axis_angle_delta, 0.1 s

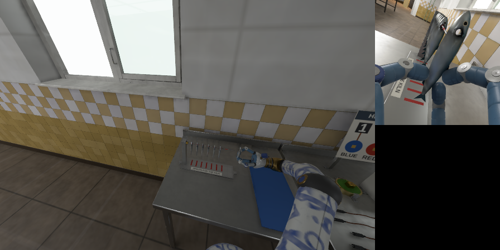R 603 24 1024, 2 100 3, 100 -1 -8, 16, tips 0 -20 132, 11 9 130, -11 8 131. Base. Camera 26 174 1578, 81 21 -54, 25 -97 0

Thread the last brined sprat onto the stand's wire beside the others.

position: -0.1 0.4 -0.6; rotation: -0.50 0.86 0.07 0.1; gripper: 0.1; thumb: 0.0 0.6 -0.3; index: -0.2 -0.4 -0.2; middle: 0.2 -0.4 -0.2
base: 0.0 0.0 0.0
